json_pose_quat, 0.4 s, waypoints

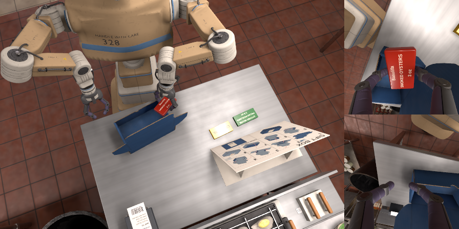R 351 -175 954, 43 4 -90, -34 93 -12, 32, tips 0 -25 146, 0 24 146. L 348 134 962, 20 -7 -98, 71 70 9, 53, tips 0 34 146, 0 -35 146. Base. Camera 771 90 2081, -31 6 -95, 14 99 1
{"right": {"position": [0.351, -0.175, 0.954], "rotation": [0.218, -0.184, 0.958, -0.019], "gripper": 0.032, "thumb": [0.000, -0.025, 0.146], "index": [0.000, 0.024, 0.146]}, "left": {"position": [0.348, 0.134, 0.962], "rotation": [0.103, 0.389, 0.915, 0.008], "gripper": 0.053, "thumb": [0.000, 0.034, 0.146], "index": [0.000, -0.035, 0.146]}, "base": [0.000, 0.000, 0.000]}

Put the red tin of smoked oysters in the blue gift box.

{"right": {"position": [0.351, -0.174, 0.954], "gripper": 0.031, "thumb": [0.000, -0.024, 0.146], "index": [0.000, 0.023, 0.146]}, "left": {"position": [0.348, 0.135, 0.962], "gripper": 0.038, "thumb": [0.000, 0.025, 0.145], "index": [0.000, -0.021, 0.144]}, "base": [0.003, 0.029, -0.097]}
